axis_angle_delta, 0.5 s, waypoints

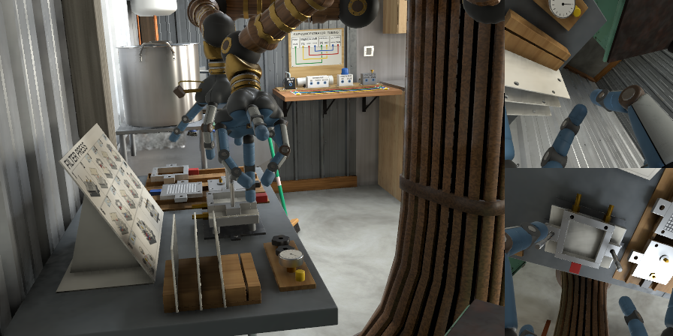R 614 -94 203, 1 2 -100, -75 -66 -2, 150, tips 0 -85 179, 146 0 158, 0 85 179, -146 0 158. L 714 269 218, 21 58 -79, -94 35 0, 14, tips 0 16 179, 146 0 158, 0 -17 179, -146 0 158. Base. Camera 1140 1104 484, -43 -86 -25, -89 46 -4

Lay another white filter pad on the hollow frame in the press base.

right position: 0.5 -8.9 0.4; rotation: 0.05 -0.17 -0.98 33.8; gripper: 15.0; thumb: 0.0 0.0 0.0; index: 0.0 0.0 0.0; middle: 0.0 0.0 0.0; ring: 0.0 0.0 0.0
left position: 4.0 -10.5 -3.7; rotation: 0.84 0.54 0.05 0.2; thumb: 0.0 0.0 -0.1; index: 0.0 0.0 0.0; middle: 0.0 0.0 0.0; ring: 0.0 0.0 0.0
base: 0.0 0.0 0.0
